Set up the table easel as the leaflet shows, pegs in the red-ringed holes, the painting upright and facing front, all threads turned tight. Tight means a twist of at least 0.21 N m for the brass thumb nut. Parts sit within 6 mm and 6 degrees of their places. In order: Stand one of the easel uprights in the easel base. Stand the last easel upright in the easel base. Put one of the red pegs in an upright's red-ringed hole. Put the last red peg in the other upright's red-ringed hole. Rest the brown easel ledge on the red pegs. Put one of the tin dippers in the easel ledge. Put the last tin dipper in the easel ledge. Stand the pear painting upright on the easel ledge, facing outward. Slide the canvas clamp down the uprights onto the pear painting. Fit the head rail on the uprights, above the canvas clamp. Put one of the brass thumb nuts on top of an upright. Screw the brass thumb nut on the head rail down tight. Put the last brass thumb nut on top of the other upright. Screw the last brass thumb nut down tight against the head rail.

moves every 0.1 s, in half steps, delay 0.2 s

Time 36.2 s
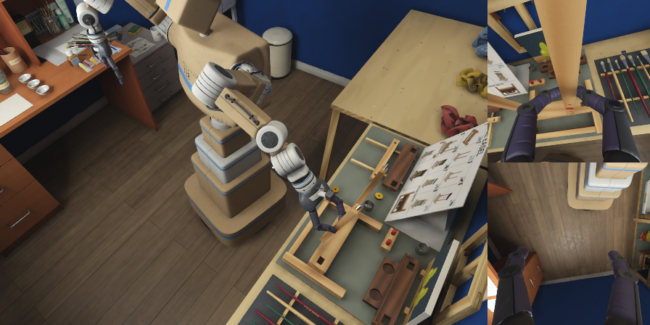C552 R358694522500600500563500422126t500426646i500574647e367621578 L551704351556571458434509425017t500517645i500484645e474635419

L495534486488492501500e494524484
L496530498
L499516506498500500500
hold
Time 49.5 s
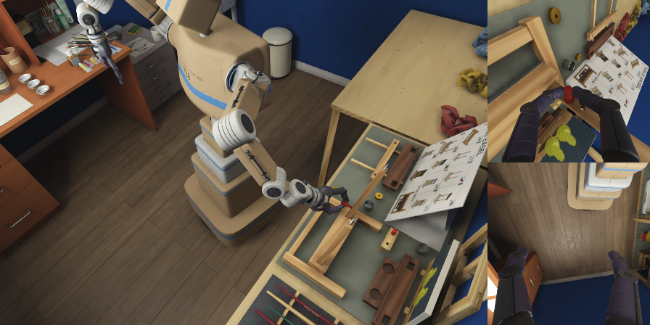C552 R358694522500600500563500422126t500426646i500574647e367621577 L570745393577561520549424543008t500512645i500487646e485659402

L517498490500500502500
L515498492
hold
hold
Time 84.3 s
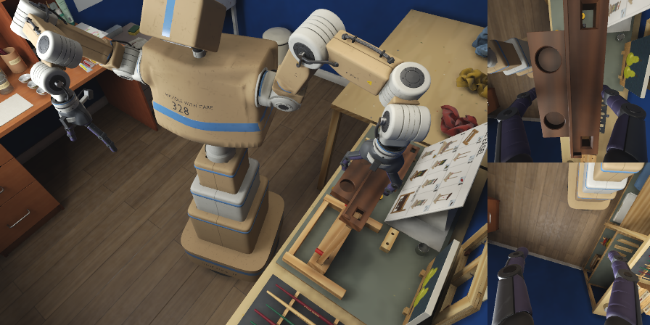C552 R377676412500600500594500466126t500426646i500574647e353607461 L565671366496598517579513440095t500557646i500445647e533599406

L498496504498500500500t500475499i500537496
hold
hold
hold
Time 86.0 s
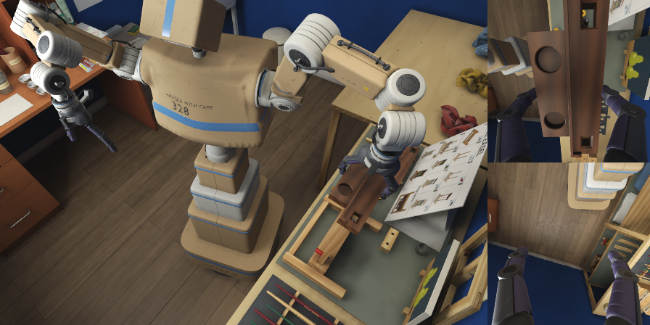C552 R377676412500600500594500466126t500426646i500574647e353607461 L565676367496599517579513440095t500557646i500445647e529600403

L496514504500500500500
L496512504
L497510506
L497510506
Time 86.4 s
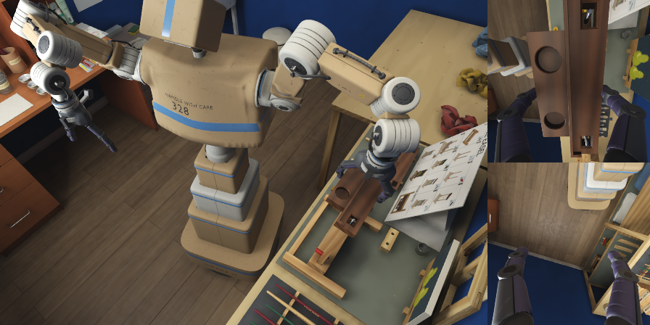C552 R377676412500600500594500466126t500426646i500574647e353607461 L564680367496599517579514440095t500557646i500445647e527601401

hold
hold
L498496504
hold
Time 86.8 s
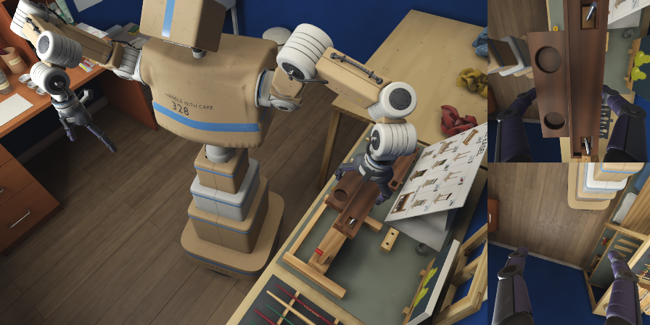C552 R377676412500600500594500466126t500426646i500574647e353607461 L564683367496599517579513440095t500557646i500445647e526602400

hold
hold
L496516504
L495542507
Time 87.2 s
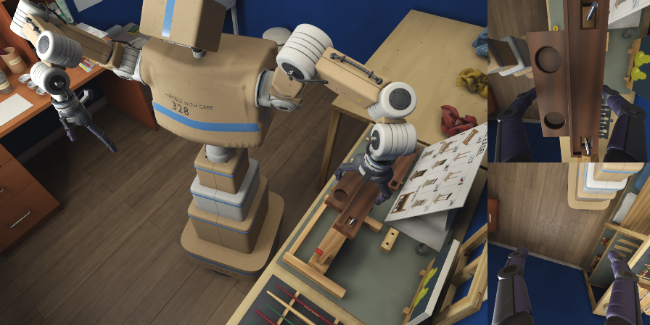C552 R377676412500600500594500466126t500426646i500574647e353607461 L564683367496599517579513440095t500557646i500445647e526602400

L491568509
L489582509
L489592511
L489594511
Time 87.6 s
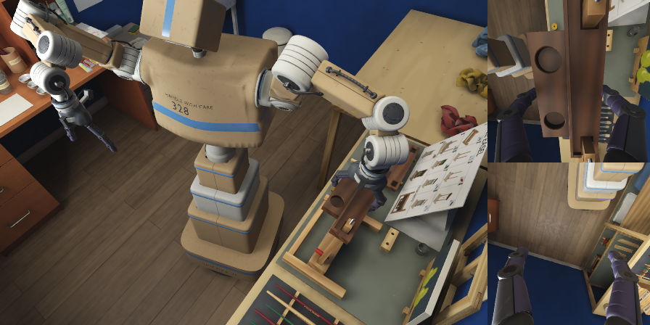C552 R377676412500600500594500466126t500426646i500574647e353607461 L562696368496598517579514440095t500557646i500445647e522607393

L489592511500500500500
L489592513
L487592513
L489588511
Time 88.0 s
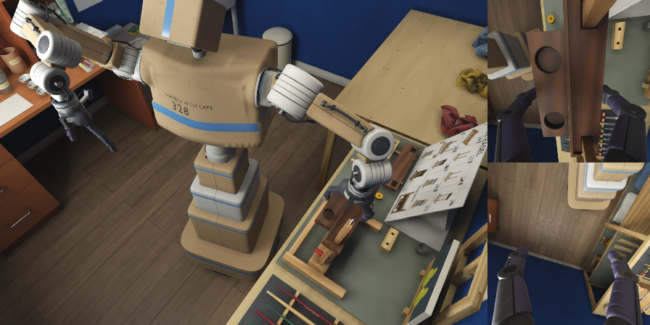C552 R377676412500600500594500466126t500426646i500574647e353607461 L560716370496598517579514440095t500557646i500445647e521618384

L489580511
L491564509
L493542507
L496526504
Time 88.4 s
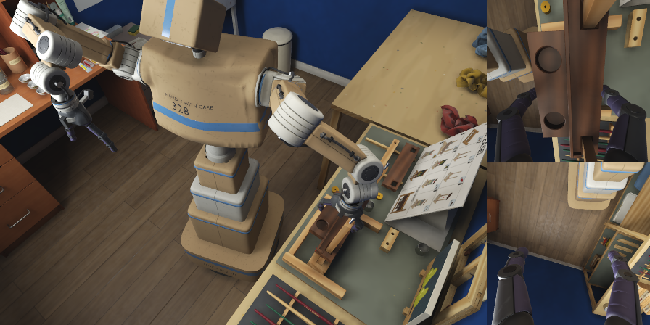C552 R377676412500600500594500466126t500426646i500574647e353607461 L558734372496598517579514440095t500557646i500445647e521629377

L496518504
L496514504
L498506504
hold
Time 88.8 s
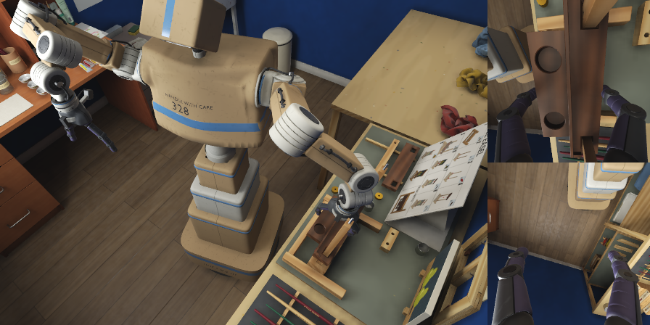C552 R377676412500600500594500466126t500426646i500574647e353607461 L558740372496598517579514440095t500557646i500445647e521633375

hold
L498496502
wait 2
Lt500483500i500526499
L500498502t500494501i500509501
Lt500501500i500499500
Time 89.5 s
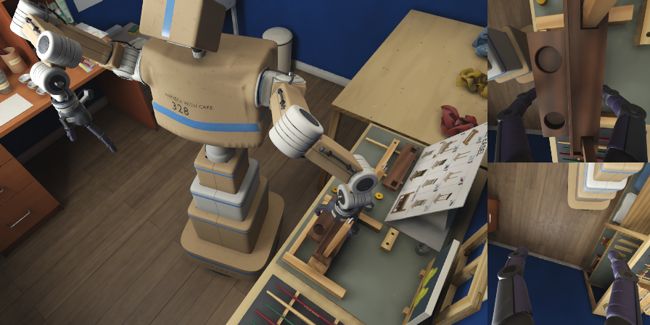C552 R377676412500600500594500466126t500426646i500574647e353607461 L558740372496598517579514440095t500557646i500445647e521633375

Lt500503500i500497500
Lt500505500i500495500
L498494502t500507500i500492500
L500478502t500505500i500494500
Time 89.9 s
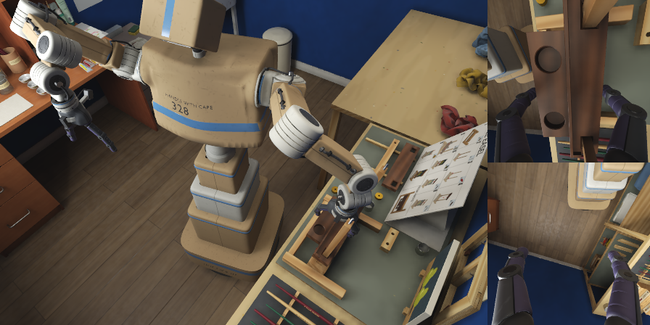C552 R377676412500600500594500466126t500426646i500574647e353607461 L558740372496598517579514440100t500559646i500443647e521633375

L502460500t500501500i500497500
L502446502
L495444507
L474446523
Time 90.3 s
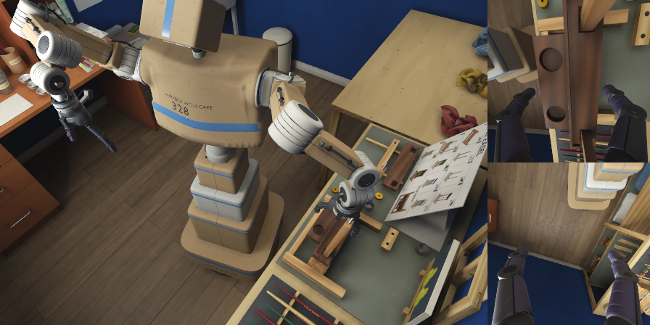C552 R377676412500600500594500466126t500426646i500574647e353607461 L558734372496598517579514440111t500564646i500437647e520629377

L454450539
L440452548e441458538
L440456548
L454466539
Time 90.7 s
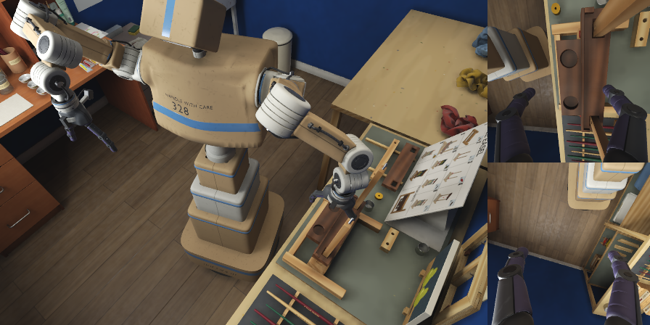C552 R377676412500600500594500466126t500426646i500574647e353607461 L550724378496599516579513440110t500564646i500437647e511620383

L469476527
L483486514
hold
hold
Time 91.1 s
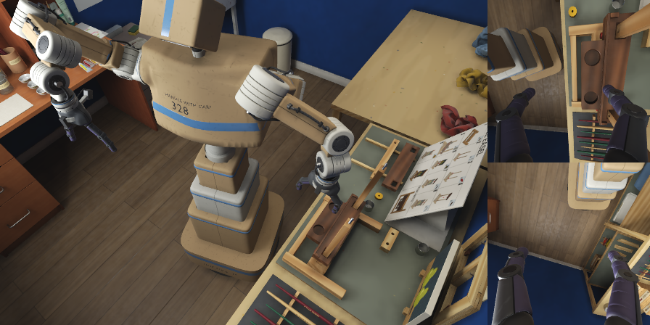C552 R376676412500600500594500466126t500426646i500574647e353607461 L543719383496599517579513440110t500564646i500437647e503616389

hold
hold
hold
L502498502
hold
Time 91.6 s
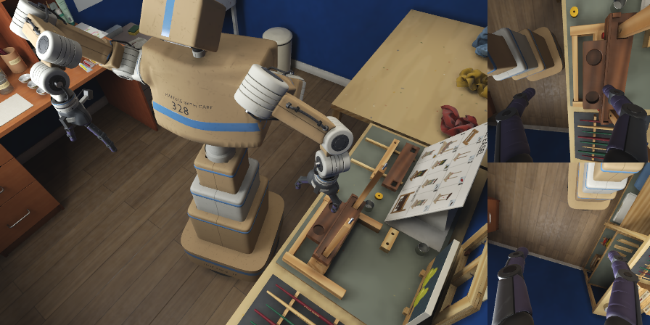C552 R376676412500600500594500466126t500426646i500574647e353607461 L543719383496598517579514440110t500564646i500437647e503616389

hold
L500498502
hold
L502498504t500492500i500505500
L516492521501496508500t500486500i500511500
L532488541503492514500i500511500
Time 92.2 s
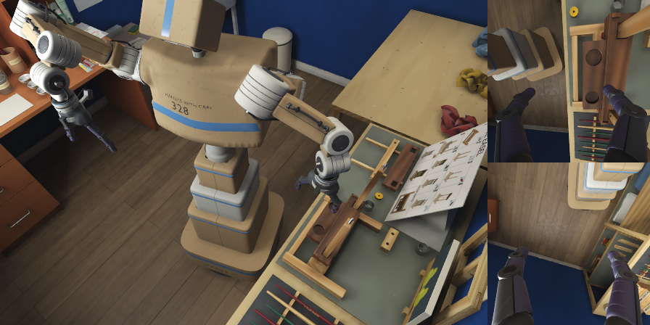C552 R376676412500600500594500466126t500426646i500574647e353607461 L543719383496598517579514440108t500562646i500437647e504616389

L554484561502488520500i500511500
L572484573498486520500t500497500i500512500
L586488578491486515500t500498500i500512500e620482514
L594494573486488505500t500496500i500512500e615488523
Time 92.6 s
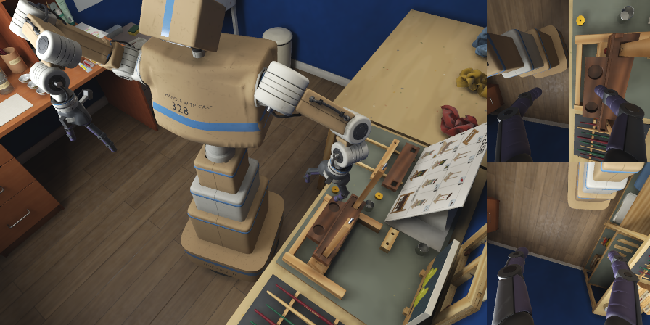C552 R376676412500600500594500466126t500426646i500574647e353607461 L553716394482597516581524446082t500550646i500451647e521612388

L597504563482492498500t500493500i500512500
L597516551479498492500t500491500i500512500
L598536536479508490500t500492500i500505500
L593556523479518492500t500489500i500505500
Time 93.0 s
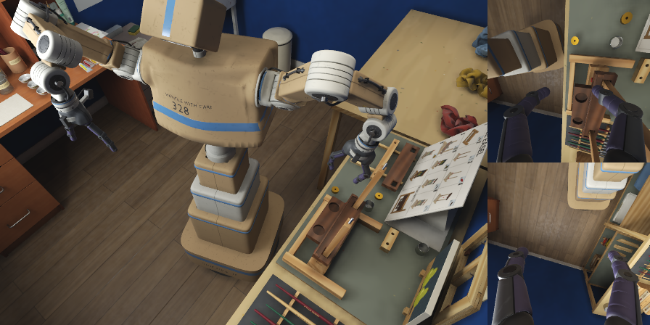C552 R377676412500600500594500466126t500426646i500574647e353607461 L569717405479598505583520449065t500545646i500463647e539611392

L583574508481528494500t500496500i500502500
L574586495483534496500t500492499i500515497
L567590487485536495500t500496500i500503500
L563590486485536495500t500495500
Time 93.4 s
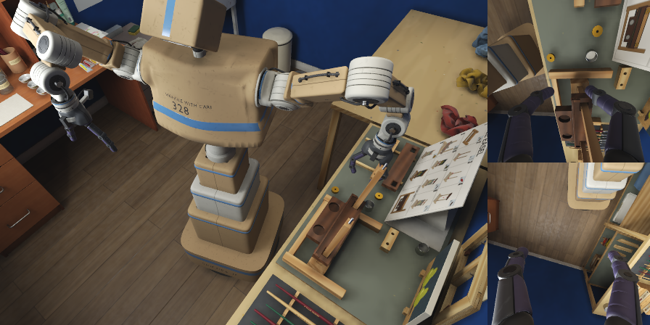C552 R377676412500600500594500466126t500426646i500574647e353607461 L588730409482598494576510435050t500535646i500469647e562619397

L553586487487532495500i500495501
L541576488489524495500
L521556490493514495500
L505536493496506496500
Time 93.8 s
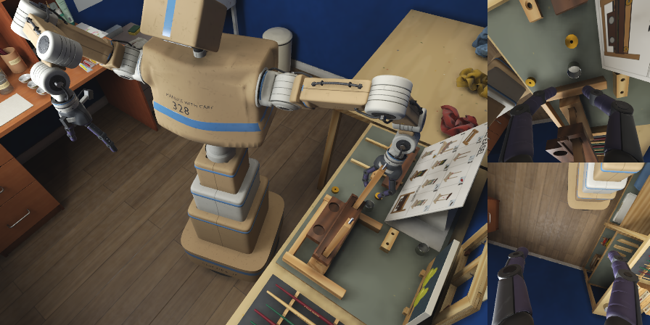C552 R377676412500600500594500466126t500426646i500574647e353607461 L600749407481598490558503419041t500530646i500472647e578635401

L500516496
hold
hold
hold
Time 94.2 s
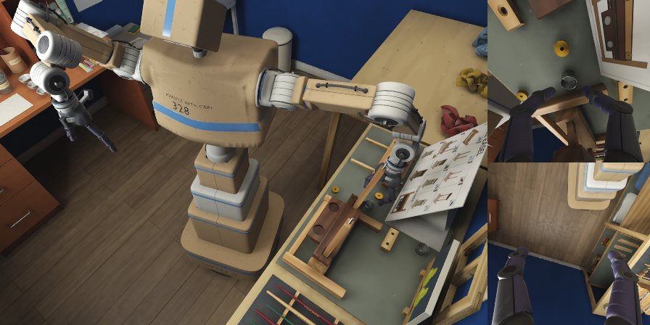C552 R377676412500600500594500466126t500426646i500574647e353607461 L602756405482598489554500416042t500530646i500471647e582642402

hold
hold
hold
L496496500
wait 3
L494514501
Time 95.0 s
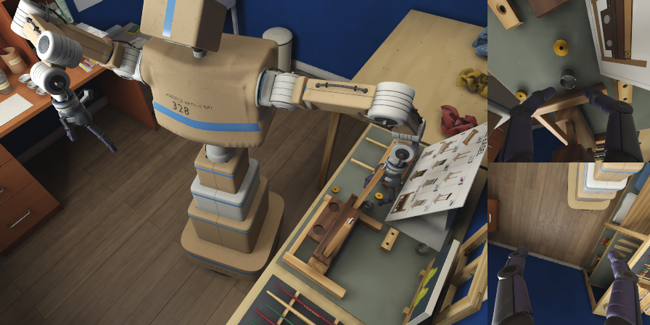C552 R377676412500600500594500466126t500426646i500574647e353607461 L601756405483598489555500416042t500530646i500471647e582642402

L490532499500502500500
L490538499
L492532499
L492526499
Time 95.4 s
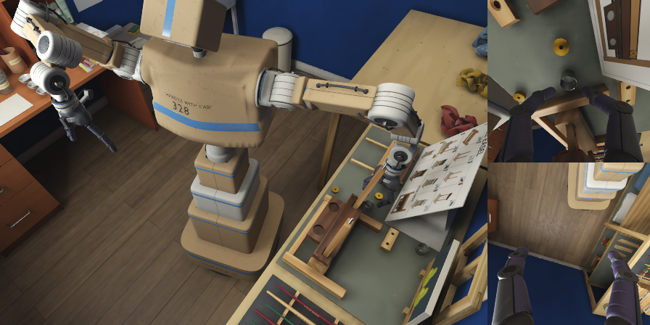C552 R377676412500600500594500466126t500426646i500574647e353607461 L600759405482598489554500416042t500530646i500471647e583644403

L494522499t500494500i500505500
L496512500t500490500
Lt500495500i500505500
L498498502t500495500i500505500
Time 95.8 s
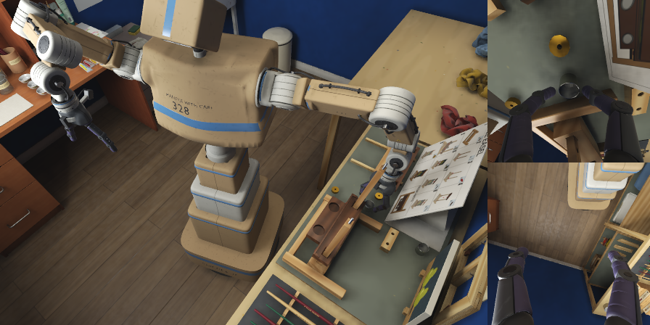C552 R377676412500600500594500466126t500426646i500574647e353607461 L599766404482598489554500416038t500527646i500473647e585649404

Lt500499499i500503499
Lt500495499i500507498
Lt500494498i500509497
Lt500493498i500509497
Li500510497
L498492502t500493498
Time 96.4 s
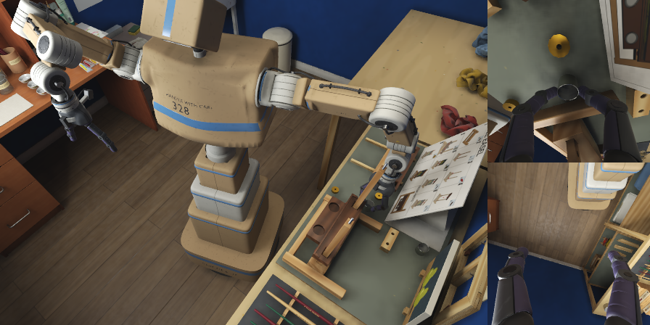C552 R377676412500600500594500466126t500426646i500574647e353607461 L599766404482598489554500416029t500522646i500476646e585649404

L498474504
L493452507502500502500i500510497e485464491
L471430513505504506500i500511497
L449414517507508507500t500492498i500512497
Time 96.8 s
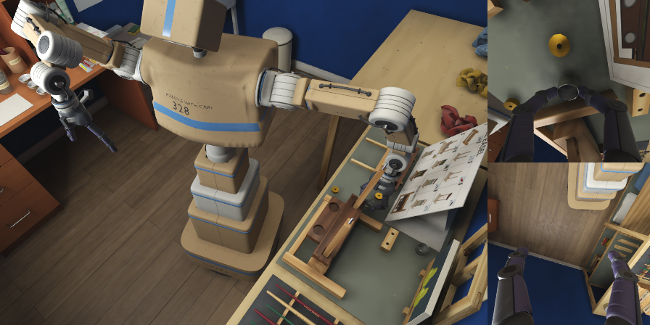C552 R377676412500600500594500466126t500426646i500574647e353607461 L599763404483598489554500416029t500522646i500476646e583645403

L436406520507508509500t500491497i500513496
L432406519507508509500t500490497i500515496
L429406517509508509500t500489496i500516495
L429410511509508509500
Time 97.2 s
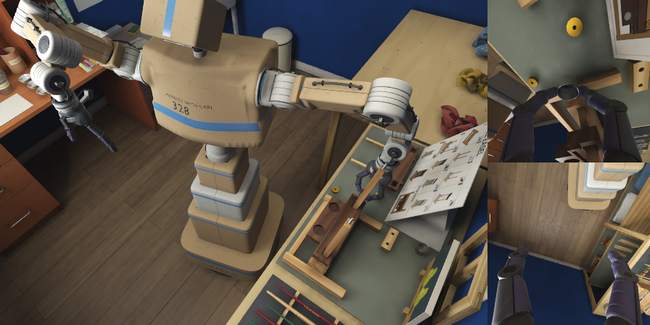C552 R377676412500600500594500466126t500426646i500574647e353607461 L590749407479597493551505414028t500522646i500477646e576635398

L421414498509508511500
L416420482509508511500e408438487
L412436465509506509500e404448489
L411446451509504507500e401456490
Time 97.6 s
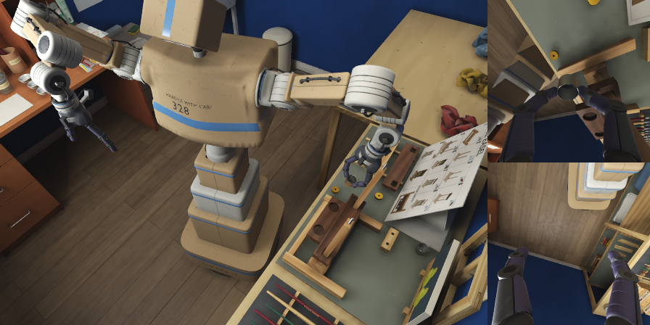C552 R377676412500600500594500466126t500426646i500574647e353607461 L573729408472596501545514412028t500521645i500477646e555618393

L412458442509504505500e407468491
L417464432507506505500e415476496
L428476419500508502500e433488497
L445488407494514501500e451498495
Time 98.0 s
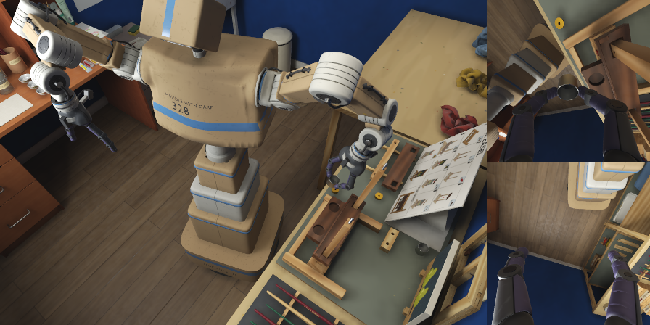C552 R377676412500600500594500466126t500426646i500574647e353607461 L557720398469595507542520411028t500521645i500477646e540611391

L468504397486520497500e475510486
L490518398480524496500
L499536414479522494500
L502548438481516496500
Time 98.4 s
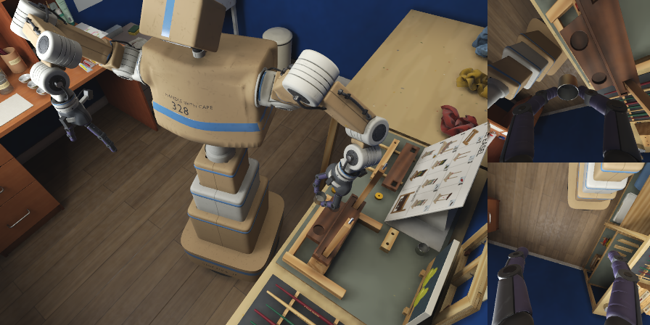C552 R376677412500600500594500466126t500426646i500574647e353607461 L546717380471595508533518407028t500521645i500477646e529611390

L503546468488508497500
L503532490
L502516502
L500504504
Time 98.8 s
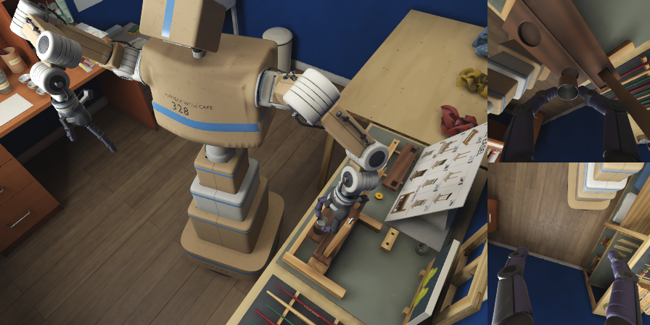C552 R377676412500600500594500466126t500426646i500574647e353607461 L546727366474597501522507403028t500521645i500477646e530619383

hold
hold
hold
L496508502498500498500
L494516503
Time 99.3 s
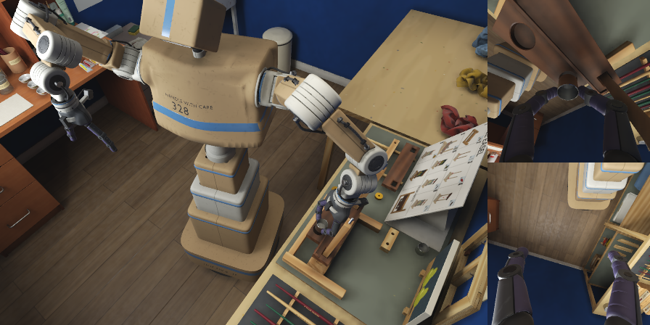C552 R377676412500600500594500466126t500426646i500574647e353607461 L546729366474597500522506403028t500521645i500477646e530620383

L494518503
L496516502
L498514502
L498512504
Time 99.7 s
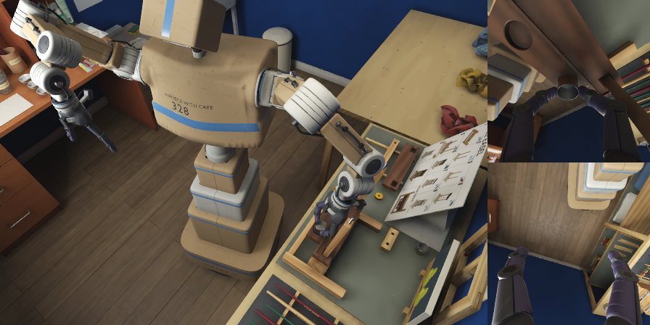C552 R377676412500600500594500466126t500426646i500574647e353607461 L545732365475597499522505403028t500521645i500477646e530622381

L498508504
hold
hold
hold
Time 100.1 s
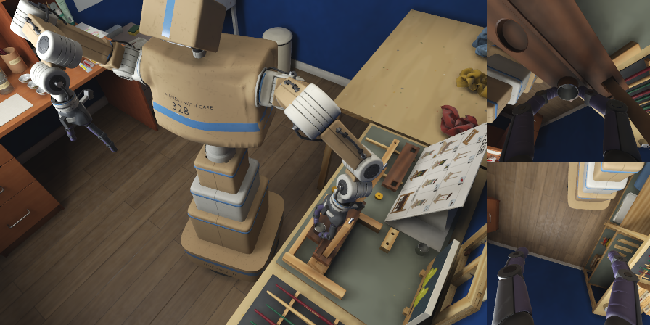C552 R377676412500600500594500466126t500426646i500574647e353607461 L545735366475597499522505403028t500521645i500477646e530624380

hold
Lt500495499i500508498
L500498502498502500500t500501500i500501500
Lt500502500i500498500
L502496502500500500500t500504500i500496500
L504484502t500507500i500494500
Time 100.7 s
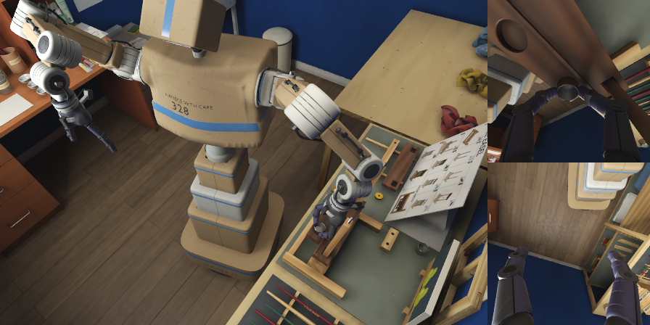C552 R377676412500600500594500466126t500426646i500574647e353607461 L545735366475597499521505402030t500522646i500476646e530624380

L506468503t500507500
L508456503t500507500i500498500
L510452503t500502500
L510456503
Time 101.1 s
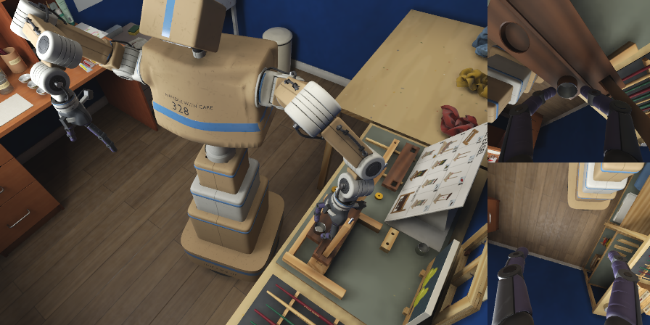C552 R377676412500600500594500466126t500426646i500574647e353607461 L546731366475597499522505402042t500529646i500470646e530620382

L508466503
L504480504
L500492502
hold
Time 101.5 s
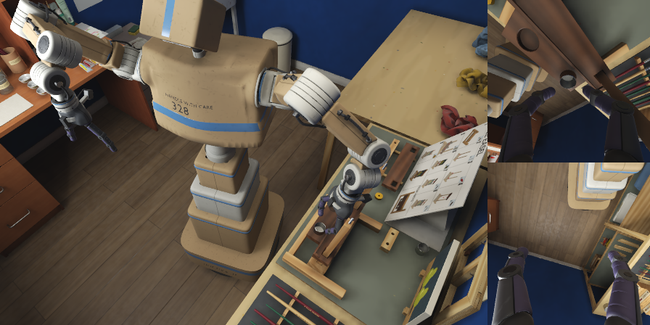C552 R377676412500600500594500466126t500426646i500574647e353607461 L548723366475597499522505402043t500530646i500470646e530616385

hold
L518504500501500492500e502504498
L542512498502502484500t500497500i500506499
L568520495502504476500t500501500i500501500
L588526493503506470500t500496500i500506499
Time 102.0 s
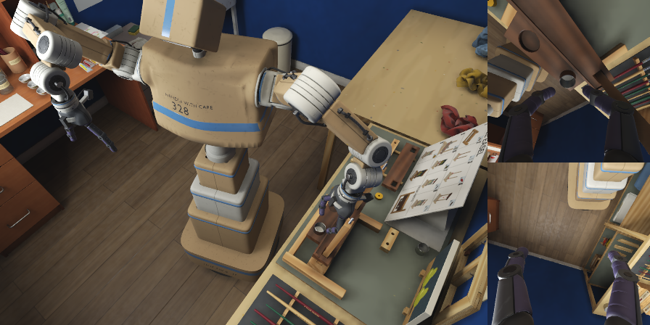C552 R377676412500600500594500466126t500426646i500574647e353607461 L551724365478598500522505402043t500530646i500471646e530617384

L600530492505506465500t500501501i500498501
L602530494504506463500
L602532494502506464500t500502500
L600532494503506466500i500498500
